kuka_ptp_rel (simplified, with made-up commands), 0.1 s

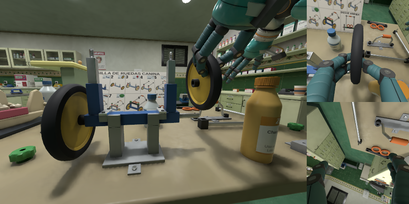R joints 63 76 -20 96 -128 86 105, 610 -464 1135, 68 -28 -68, 0 93 -38, 126, tips 0 -75 146, 12 74 147, -12 74 147. L joints 125 13 -75 98 -120 98 21, 431 -178 1119, 77 -7 -63, -2 -100 8, 2, tips 0 7 145, 12 -12 146, -12 -12 146. Torso joints 466. Base. Head -8 9. Camera 199 -13 1075, 98 -14 -15, -14 -99 0

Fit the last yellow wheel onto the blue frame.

R: PTP_REL {A1 0.05, A2 -0.04, A3 -0.04, A4 -0.01, A5 -0.03, A6 0.03, A7 0.01}
L: PTP_REL {A1 -1.05, A2 -2.07, A3 -0.95, A4 -0.86, A5 0.08, A6 -0.20, A7 0.97}
L: GRIP(0.0)
